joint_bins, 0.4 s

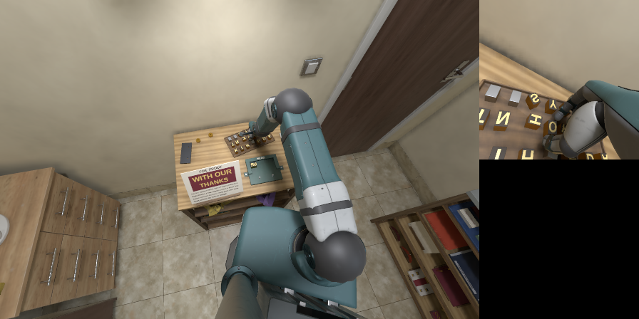R joints -25 73 86 -12 15, 599 279 40, -10 12 -99, 97 23 -7, 17, tips 15 24 124, 15 69 126, 6 43 74. Torso joints 879. Base. Head 14 63. Camera 1 188 950, 44 11 -89, 24 -97 0

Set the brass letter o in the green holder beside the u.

128 135 123 126 129 44 128 128 128 128 128 128 128 128 128 128 128 128 128 128 128
